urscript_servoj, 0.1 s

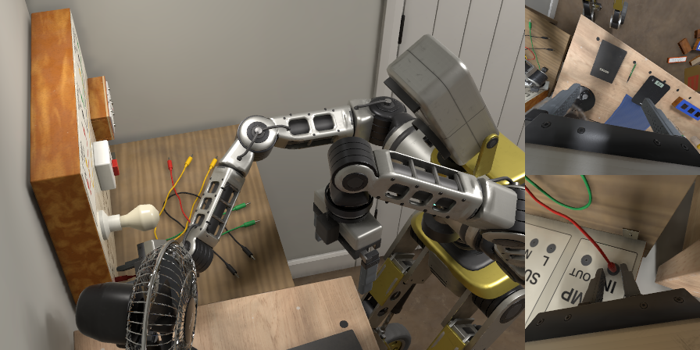R joints 95 20 -121 61 49 -67 65, 694 -277 87, 62 -54 -57, 26 82 -50, 28. L joints 151 12 -131 48 -33 115 -153, 437 162 472, 0 0 -100, 0 100 0, 110. Torso joints 359. Base. Camera 870 705 1367, -33 -61 -72, -87 50 -2
servoj([1.6634, 0.3466, -2.1090, 1.0678, 0.8536, -1.1714, 1.1264]) # right
rq_move(189) # right
servoj([2.6288, 0.2071, -2.2906, 0.8448, -0.5681, 2.0083, -2.6652]) # left
rq_move(0) # left
set_torso([0.359])
set_base([0.000, 0.000, 0.0000])

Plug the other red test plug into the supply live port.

servoj([1.6885, 0.3723, -2.0977, 1.1585, 0.8504, -1.2380, 1.1856]) # right
